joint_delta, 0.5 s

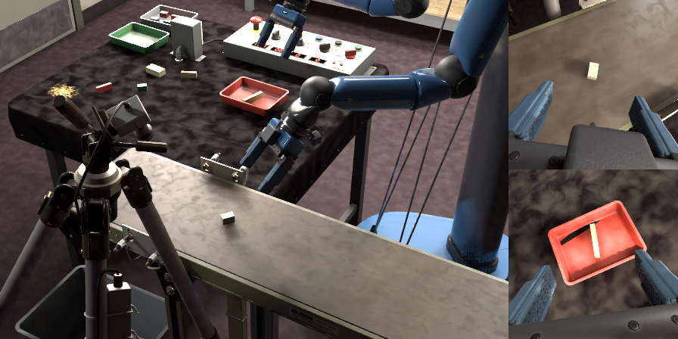R joints 46 -4 100 37 -85 107, 431 -387 146, 54 30 -79, 47 -88 -1, 94. L joints -1 10 87 -7 -58 11, 638 228 168, 63 10 -77, 15 -99 0, 94. Torso joints 768. Camera 936 1446 1114, -19 -78 -60, -97 24 -1

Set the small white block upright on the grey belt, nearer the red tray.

R500500501500500500500 L495474550498475502500
